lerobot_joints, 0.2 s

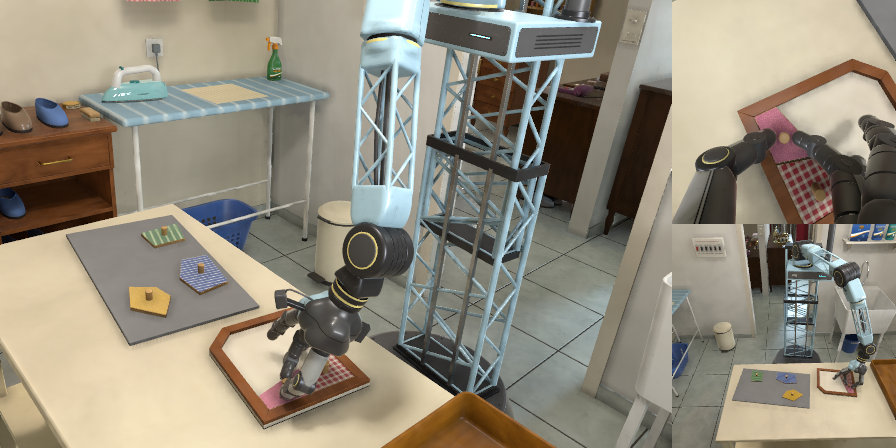R joints -28 86 12 71 104 -36 37, 750 356 42, 36 -26 -90, -51 -86 4, 20, tips 0 -22 176, 30 103 172, 0 21 179, -30 104 172. Torso joints 893. Camera 1191 1011 702, -56 -71 -43, -81 59 7
{"j1.pos": -28.5, "j2.pos": 85.7, "j3.pos": 11.6, "j4.pos": 71.1, "j5.pos": 104.0, "j6.pos": -36.1, "j7.pos": 37.3, "grip.pos": 13, "thumb_x.pos": 0.0, "thumb_y.pos": -22.3, "thumb_z.pos": 176.0, "index_x.pos": 30.3, "index_y.pos": 103.0, "index_z.pos": 171.7, "middle_x.pos": 0.0, "middle_y.pos": 20.9, "middle_z.pos": 178.8, "ring_x.pos": -30.3, "ring_y.pos": 104.2, "ring_z.pos": 171.6, "t1.pos": 892.7}

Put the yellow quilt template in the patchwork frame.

{"j1.pos": -28.5, "j2.pos": 85.6, "j3.pos": 11.6, "j4.pos": 71.2, "j5.pos": 104.0, "j6.pos": -36.1, "j7.pos": 37.2, "grip.pos": 14, "thumb_x.pos": 0.0, "thumb_y.pos": -23.2, "thumb_z.pos": 176.0, "index_x.pos": 30.3, "index_y.pos": 109.4, "index_z.pos": 167.9, "middle_x.pos": 0.0, "middle_y.pos": 21.7, "middle_z.pos": 178.8, "ring_x.pos": -30.3, "ring_y.pos": 110.6, "ring_z.pos": 167.8, "t1.pos": 892.8}
